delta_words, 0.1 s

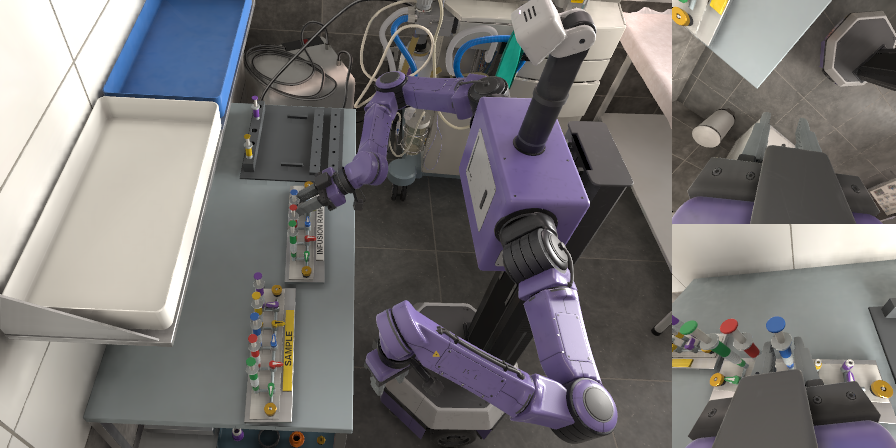R -57 1046 907, -85 51 -16, -19 0 98, 29. L 139 998 423, 0 100 0, 86 0 52, 38. Camera 1159, 3 78 63, 100 -4 0

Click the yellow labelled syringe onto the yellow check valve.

R right 33 up 22 away 17 tipaway 0 open 3 L right 1 tipaway 0
